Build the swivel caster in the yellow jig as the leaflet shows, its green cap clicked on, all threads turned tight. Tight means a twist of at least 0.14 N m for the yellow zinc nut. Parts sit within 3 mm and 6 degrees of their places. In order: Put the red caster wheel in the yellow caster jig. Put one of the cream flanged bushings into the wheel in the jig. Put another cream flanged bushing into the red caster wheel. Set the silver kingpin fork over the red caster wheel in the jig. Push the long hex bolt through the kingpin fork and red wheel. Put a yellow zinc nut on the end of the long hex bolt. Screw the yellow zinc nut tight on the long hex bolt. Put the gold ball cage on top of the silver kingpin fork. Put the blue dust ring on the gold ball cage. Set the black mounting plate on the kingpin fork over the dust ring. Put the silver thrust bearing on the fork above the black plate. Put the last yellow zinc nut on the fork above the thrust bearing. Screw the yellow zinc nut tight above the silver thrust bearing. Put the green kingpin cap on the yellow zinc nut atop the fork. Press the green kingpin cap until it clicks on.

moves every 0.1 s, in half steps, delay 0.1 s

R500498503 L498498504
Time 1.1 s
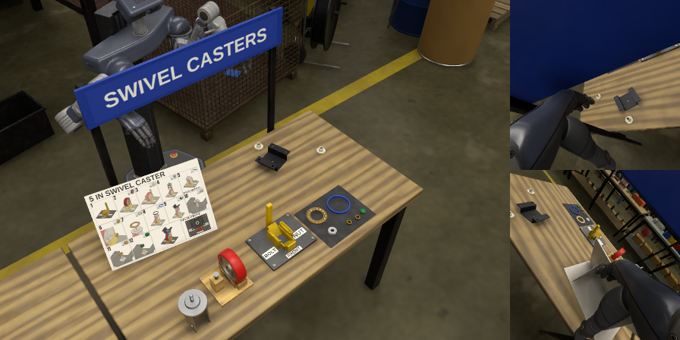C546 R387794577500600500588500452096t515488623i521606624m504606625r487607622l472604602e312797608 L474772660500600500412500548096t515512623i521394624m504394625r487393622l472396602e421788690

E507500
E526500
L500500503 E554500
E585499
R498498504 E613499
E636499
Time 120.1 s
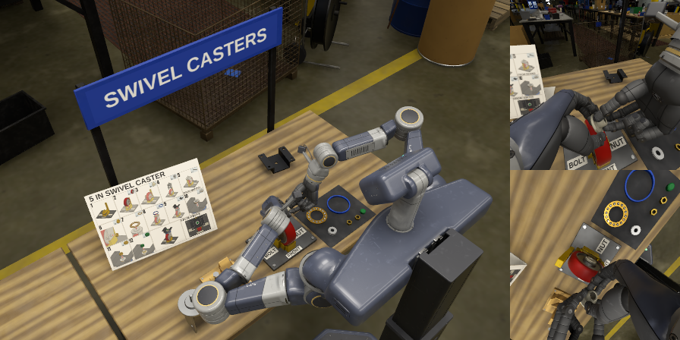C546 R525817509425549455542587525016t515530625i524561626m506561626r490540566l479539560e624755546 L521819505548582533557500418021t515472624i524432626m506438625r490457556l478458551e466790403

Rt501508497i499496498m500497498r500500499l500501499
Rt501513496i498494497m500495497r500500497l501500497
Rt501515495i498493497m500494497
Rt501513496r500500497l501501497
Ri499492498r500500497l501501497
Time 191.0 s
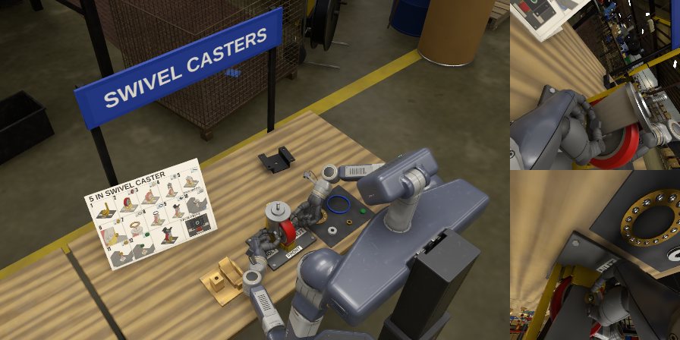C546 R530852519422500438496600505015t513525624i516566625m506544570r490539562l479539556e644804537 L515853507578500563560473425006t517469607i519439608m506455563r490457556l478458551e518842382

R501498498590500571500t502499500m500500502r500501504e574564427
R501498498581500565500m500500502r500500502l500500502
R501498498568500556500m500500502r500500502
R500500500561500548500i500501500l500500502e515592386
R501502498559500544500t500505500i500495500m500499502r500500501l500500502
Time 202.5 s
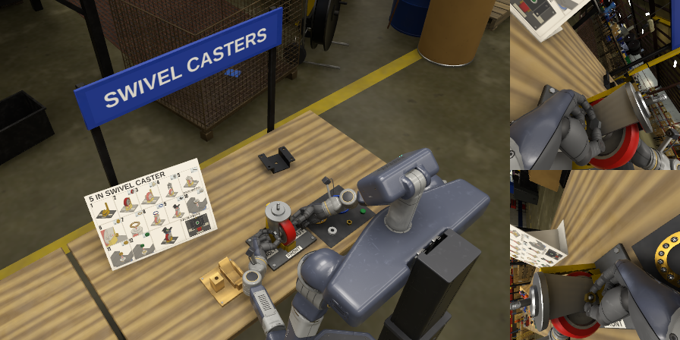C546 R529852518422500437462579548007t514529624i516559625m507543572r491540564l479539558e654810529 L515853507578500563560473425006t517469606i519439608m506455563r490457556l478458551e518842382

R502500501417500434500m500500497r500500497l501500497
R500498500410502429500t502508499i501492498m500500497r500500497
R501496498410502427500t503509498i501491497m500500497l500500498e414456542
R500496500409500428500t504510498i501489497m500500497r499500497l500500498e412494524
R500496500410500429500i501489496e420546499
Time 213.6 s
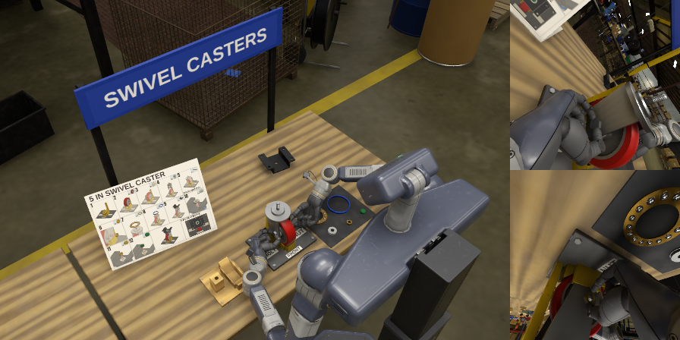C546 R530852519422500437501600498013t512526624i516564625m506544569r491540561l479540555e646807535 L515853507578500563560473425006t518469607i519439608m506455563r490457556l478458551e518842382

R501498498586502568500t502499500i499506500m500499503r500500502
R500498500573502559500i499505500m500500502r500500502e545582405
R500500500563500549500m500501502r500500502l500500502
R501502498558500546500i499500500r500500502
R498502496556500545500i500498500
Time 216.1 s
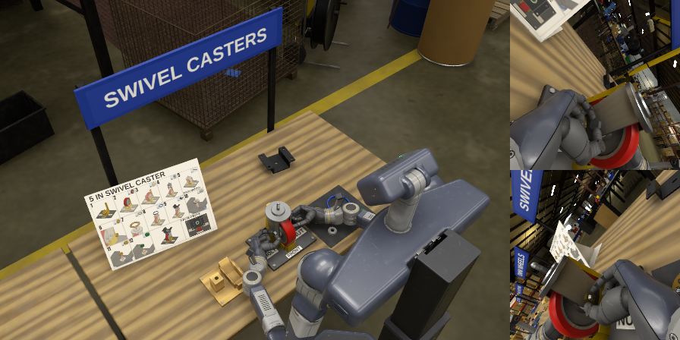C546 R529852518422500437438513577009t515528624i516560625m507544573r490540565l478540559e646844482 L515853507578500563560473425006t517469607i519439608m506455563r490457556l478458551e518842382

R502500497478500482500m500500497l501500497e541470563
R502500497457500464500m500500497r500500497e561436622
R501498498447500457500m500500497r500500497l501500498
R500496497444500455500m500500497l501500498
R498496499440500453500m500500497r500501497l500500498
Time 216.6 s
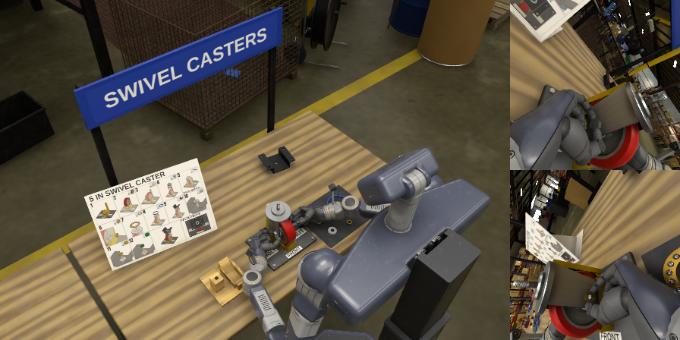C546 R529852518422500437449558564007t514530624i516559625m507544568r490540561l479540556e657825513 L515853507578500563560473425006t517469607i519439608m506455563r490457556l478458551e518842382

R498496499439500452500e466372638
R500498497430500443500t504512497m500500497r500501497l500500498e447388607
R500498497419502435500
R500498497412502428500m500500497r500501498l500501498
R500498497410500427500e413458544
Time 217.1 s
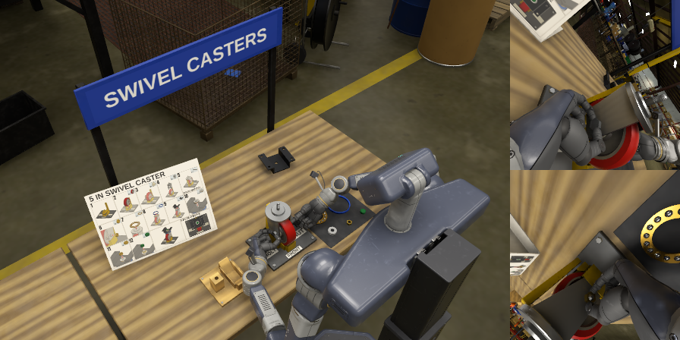C546 R529852518422501437505600495007t513530624i516559625m507544564r490541557l478540553e643797540 L514853507578500563560473425006t518469607i519439608m506455563r490457556l478458551e518842382

R498496499409500428500
R496494499409500431500t505511497i501491497m500501499r500501499l500501499e416540502
R497496500436500452500t502505499i500496499e446558486
R501498498472500480500t500499500i500499500m500500501r500499500l500499500
R506498499520502517500t499497500i500501500m500499501r500499501l500499501
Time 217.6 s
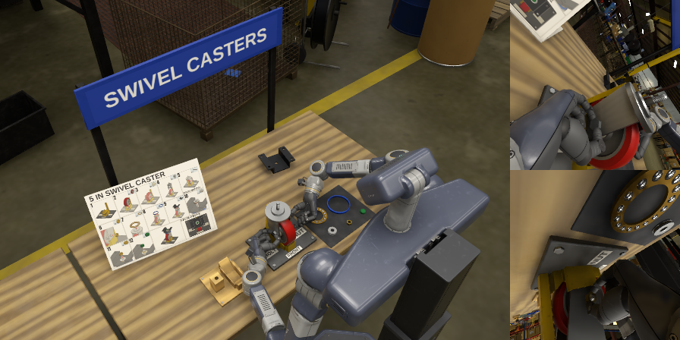C546 R529852518422501437543575449008t513530624i516561626m507545563r490541556l478541552e626802543 L514853507578500563560473425006t518469607i519439608m506455563r490457556l478458551e518842382

R509500501563500552500t500496500i500502499
R508500503585500570500t500495500i500503499e593516473
R505500503587500574500t501495500i500507500m500500502r500500502l501500502e592526460
R503500500588500572500t501498500i499507500m500500504r500499506l501500503
R500500500588500572500t501500500m500500506l501500503
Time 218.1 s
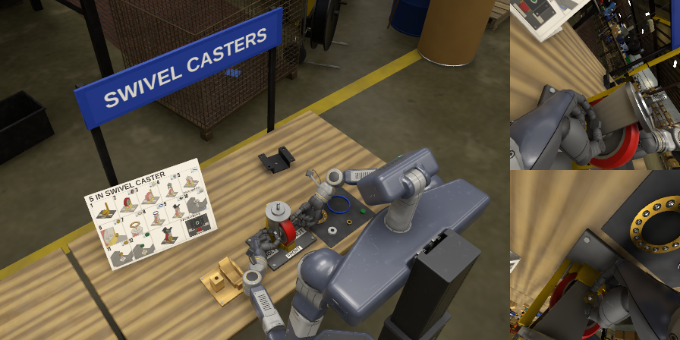C546 R530852519422500437488598515016t513524624i516566625m507544566r490540559l478540554e648808533 L515853507578500563560473425006t517469607i519439608m506455563r490457556l478458551e518842382

R498498499581502565500t501501500m499500506r500500503l500500503e555582412
R498498499568502553500i499503501m499500503r500500502
R501500498560500547500i499503501m499500505r500500504l501499504
R501502498558500546500t501504500i500497500m500500504l501499503
R498500496556500545500i500494500
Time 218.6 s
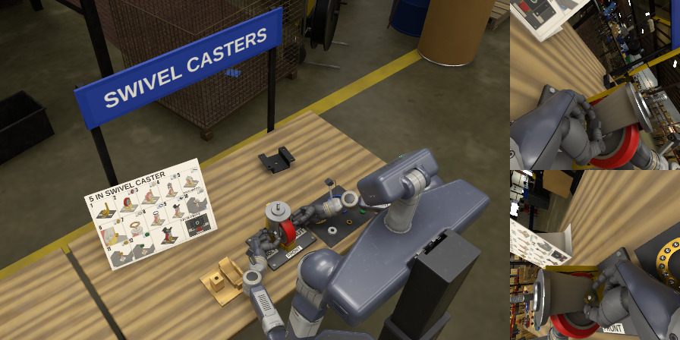C546 R530852519422500438446551567017t514525624i515571626m506543573r490540566l479539559e656833502 L515853507578500563560473425006t517469607i519439608m506455563r490457556l478458551e518842382

R496500495556498545500
R496498495548498536500t500503500i500495500
R498498496525500520500i501494500e476514468
R501500496495500497500t500503501i501494500e520484531
R501502496466498471500t500498500i501494500e550454592
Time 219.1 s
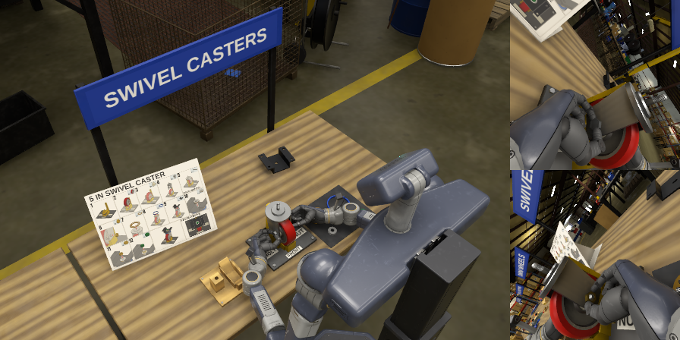C546 R529852518422500438438516577008t515529624i516562626m506544574r490540566l479539560e649842486 L514853507578500563560473425006t517469607i519439608m506455563r490457556l478458551e518842382

R501500496450498457500t500499500i500497500
R500498497444500455500t500505498i500495498m500500499r500500499l500500499e537396663
R498498496444502455500t501511497i501490496m500500497r500500497l500500497
R498496496443500452500t502514496i502487495
R501496496435500447500t502513497m500500497r500500497
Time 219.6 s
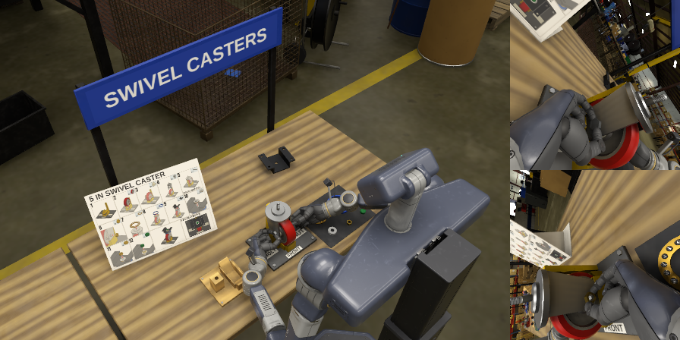C546 R529852518422500437458574553007t514529624i516560625m506544572r490540564l479539557e655813526 L515853507578500563560473425006t518469607i519439608m506455563r490457556l478458551e518842382

R501498496427500441500m500500497r500500497l501501498
R500498497423500439500m500500497r500500497l501501498
R500496497427500444500t501509498i501491497r500500498
R500494497454500465500t500503499i500497499m500500501r500500501l500499501
R501496498489500492500t501499500i500501500m500500502r500500502
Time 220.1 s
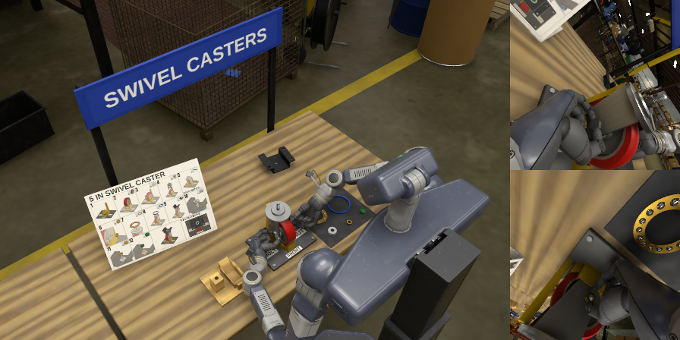C546 R529852518422500437504600496007t513530624i516560625m506544569r491540561l479540555e640795542 L514853507578500563560473425006t518469607i519439608m506455563r490457556l478458551e518842382

R506498502532500525500t502497500i500502500
R509500504562500551500t502496500i500503500
R511500505574500562500t501495500i500504500e573568439
R508498503577500561500t500498500i499506500m500500502r500500502l500500502
R505498503571500555500
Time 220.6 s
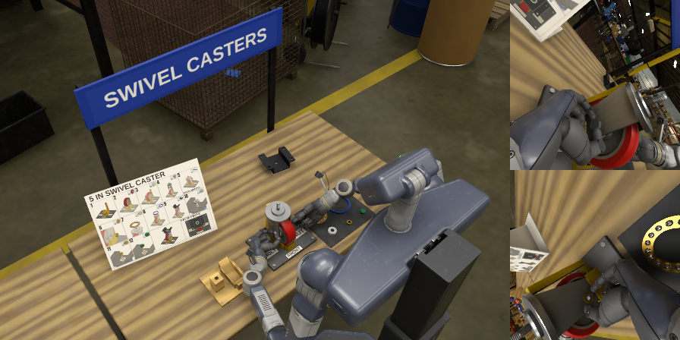C546 R531852519422500437459576550015t514525624i516566625m506544572r491540564l479539557e655810529 L515853507578500563560473425006t518469607i519439608m506455563r490457556l478458551e518842382

R503500502563500549500
R503502502560500547500m500500501r499501502l500500502
R504500501560500547500i500501500m500499501
R504498501558500546500t501500500
R501498498541500532500
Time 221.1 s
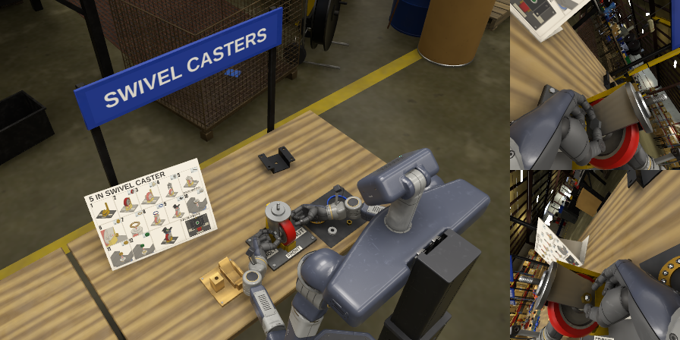C546 R531852520422500438439521576016t515525624i515568625m506543574r490540566l479539560e651840488 L515853507578500563560473425006t518469607i519439608m506455563r490457556l478458551e518842382

R501498498517500514500
R501500498
hold
hold
Rt500497501i500504501
Rt499487502i499515502
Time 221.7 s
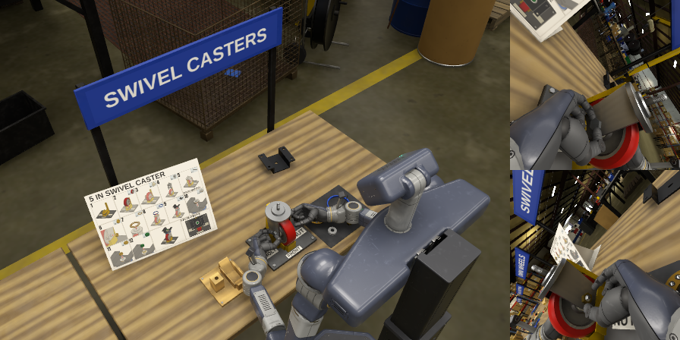C546 R531852520422500438438512578017t515525624i515569626m506543574r490541566l478539560e648842484 L515853507578500563560473425006t518469607i519439608m506455563r490457556l478458551e518842382

Rt499475502i499527501
Rt500472500i500529498
Rt501474497i501522496
hold
hold
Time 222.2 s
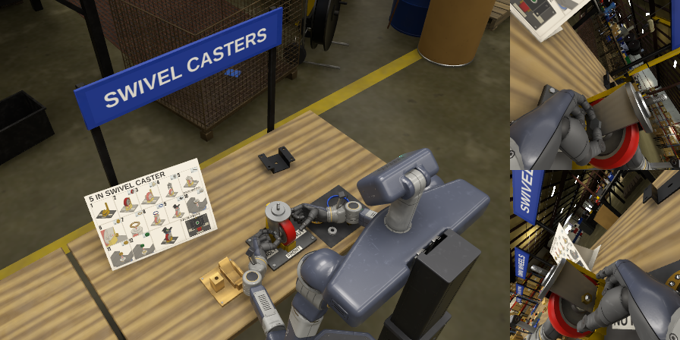C546 R531852520422500438438512578065t515493624i515601625m506543574r490541566l478539560e648842484 L515853507578500563560473425006t518469607i519439608m506455563r490457556l478458551e518842382

hold
hold
Rt500506502i500497501
Rt500515502i500489501
Rt500515500i500488500
Ri500490497
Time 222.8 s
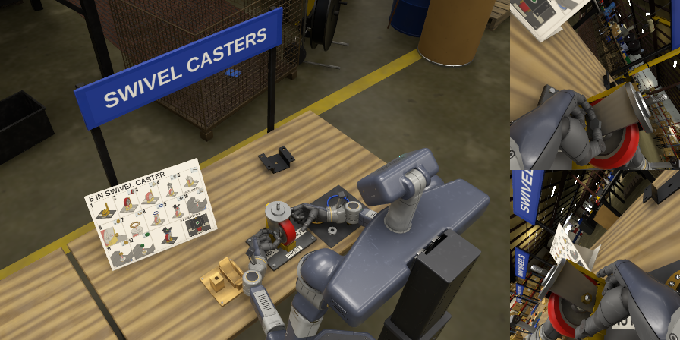C546 R531852520422500438438512578057t515497625i515595626m506543574r490541566l478539560e648842484 L515853507578500563560473425006t518469607i519439608m506455563r490457556l478458551e518842382

Rt500507494i500491489
Rt500505493i500495492
Ri500496492
Rt499503494
Rt500504499i500497499
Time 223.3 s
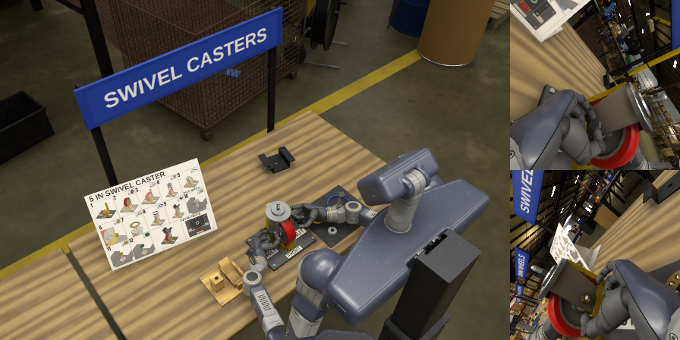C546 R531852520422500438438512578040t516508617i516583615m506543574r490541566l478539560e648842484 L515853507578500563560473425006t518469607i519439608m506455563r490457556l478458551e518842382

Rt500501497i500499497
Rt501508491i501491493
Rt501510490i501489493
Rt501510493
Rt500505498i501496498m500500499r500500499l500500499
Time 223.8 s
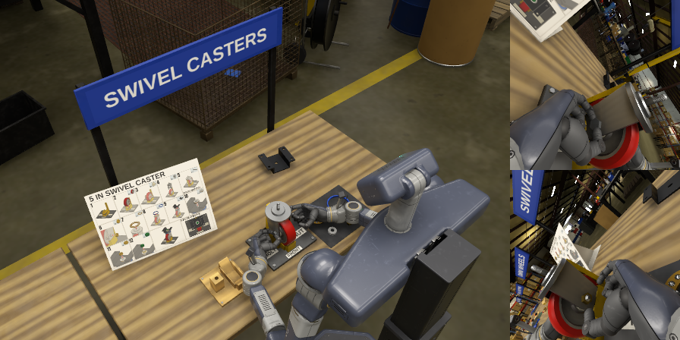C546 R531852520422500438438512578023t516520607i517572608m506543574r490541566l478539560e648842484 L515853507578500563560473425006t518469607i519439608m506455563r490457556l478458551e518842382

Rt500499500i500499500m500500501r501500500l501500500
Rt500501500
Rt500502499i500496499m500501500r500500499l500500499
Rt500500499i500500501r499500500l499500500
R501498498503500500500t500502499i500498499m500500499l500500499e504496508
R500498497515500503500t501506499i501495499m500500498r500500498l501500498e504496508
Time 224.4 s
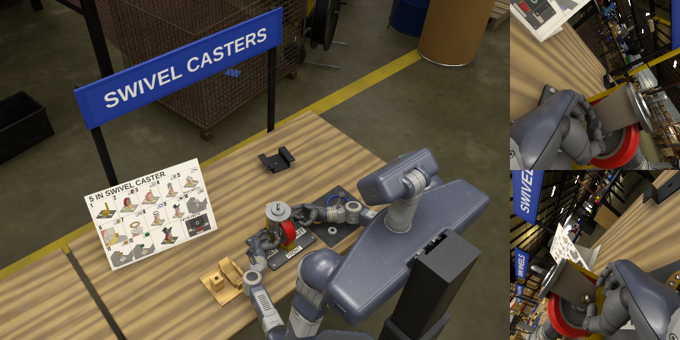C546 R531852520422500438438512578020t516522606i517569607m506544574r490540566l478539559e649842485 L515853507578500563560473425006t518469607i519439608m506455563r490457556l478458551e518842382

R495498494533502509500t501502501i500499500m500500501r500500501l501500500e500500503
R490500490554506514500t501503500i501497500m499500500r500500499e495504497
R486500488569508517500t500499501i499502501m500500502r500500501e490506490
R486500488572508516500l500500501e486508488
R486500488569508517500r500500501e485508490
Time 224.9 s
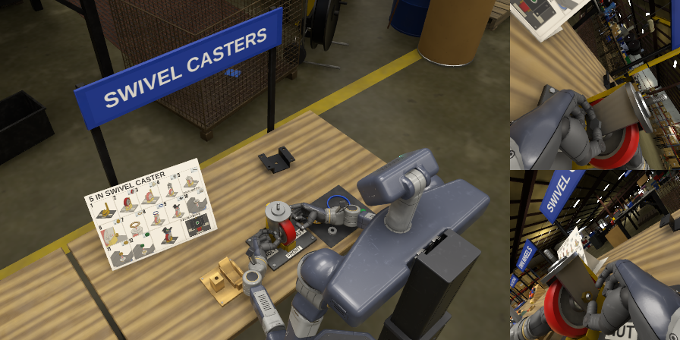C546 R528853519418518445442470576015t517526606i517567607m506544574r490540565l479539559e647843483 L515853507578500563560473425006t518469607i519439608m506455563r490457556l478458551e518842382

R485500487550506513500i500501500e485506494
R485500487527502507500t500502500i500498500e486504495
R491498489513500502500t501505500i501495500e492504497
Re498502499
R498500496i501495500
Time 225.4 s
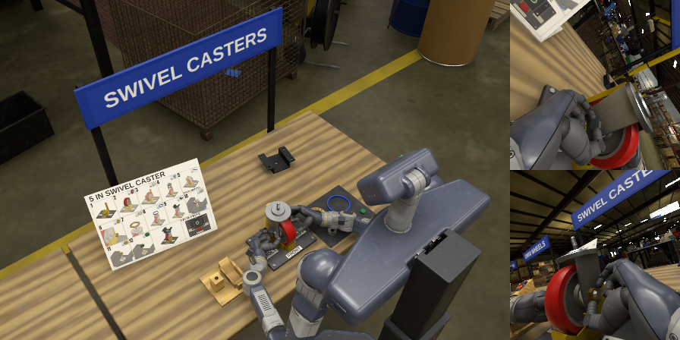C546 R525853517415528456448443564012t517528606i518565608m506544575r490540566l479539560e645844482 L515853507578500563560473425006t518469607i519439608m506455563r490457556l478458551e518842382

Rt500502500i500495500
Rt500499500i500495500
Rt500502498i500496498m500500499r500500499l500500499
Rt501510495i502490494m500500497r500500497l500500497
R501500496t502517492i503485491l501500497
R502500497490498497500i503485491m500500497r500500497
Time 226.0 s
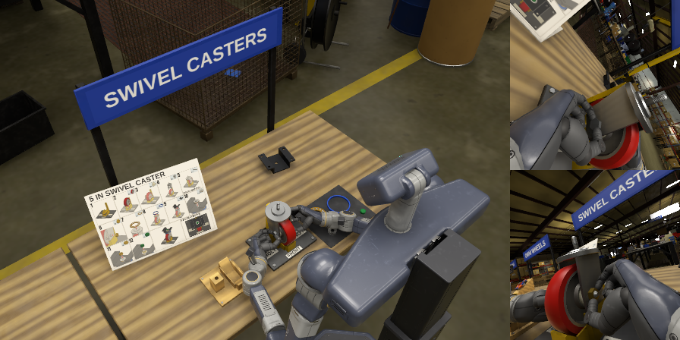C546 R525853517415528456448443564007t517530606i518561607m507544573r490540564l478539558e645844482 L515853507578500563560473425006t518469607i519439608m506455563r490457556l478458551e518842382

R501500496475494494500t502518491i503482490m500500497r500500497l501501497
R501498496467492491500m500500497
R501498496465492490500m500500497r500500497
R501498496477494494500m500500497r500500497l500500498
R501498496491498499500
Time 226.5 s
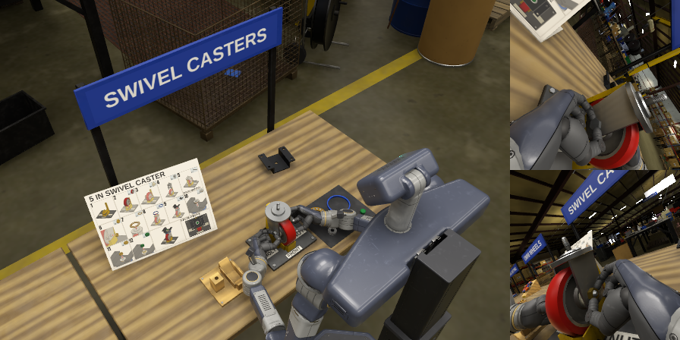C546 R525854516419522446442463572006t517531607i519561608m507544568r490540560l479540554e647842488 L514853507578500563560473425006t518469607i519439608m506455563r490457556l478458551e518842382

Rm500500497r500501497l500501498
hold
Rt503515493i502484491m500500498
Rt501507497i501493497m500500501r500500501
Rt499500500i499500500r500499501l500499501
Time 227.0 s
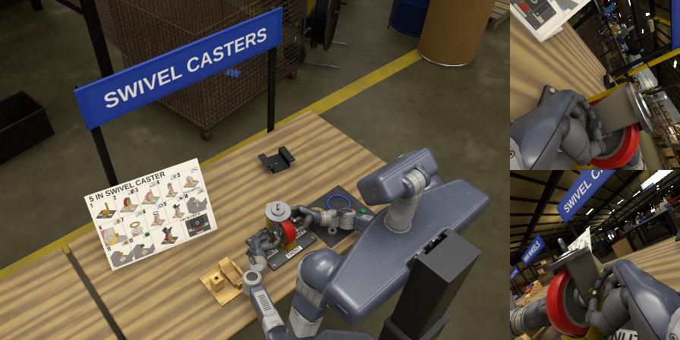C546 R525854516419521445442465573006t517531607i523561608m507544565r490541557l479541552e647842488 L514853507578500563560473425006t518469607i519439608m506455563r490457556l478458551e518842382

Rt499498500i496502500
Rt500496500i499503500
Rt500495501i499504500
Rt500495500i498507500m500500503r500500502l500500502
Rt501498499i498508500m500500505l501498503
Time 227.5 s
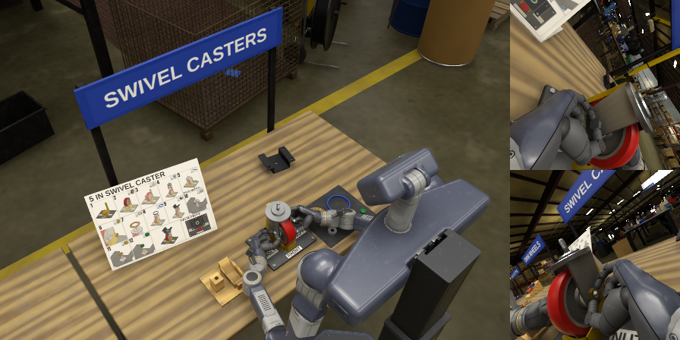C546 R525853516419521445441465573012t516527607i519564607m507544566r490540558l478540553e647842488 L514853507578500563560473425006t518469607i519439608m506455563r490457556l478458551e518842382

Rt501499499i498507500m500500506r500501505l501498503
Ri498504500m500500505r500500504l501499503
Rr500500504
R503498500
R506498502i499500501r500500502l500500501
